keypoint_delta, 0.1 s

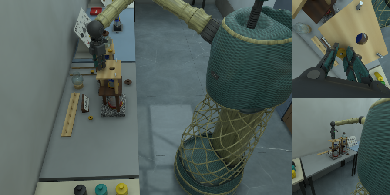R -253 875 1190, 0 100 0, 69 0 -73, 25. Base. Camera 1972, 2 69 72, 100 -2 0

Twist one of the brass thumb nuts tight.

R501500500519499484482500517 B500500500
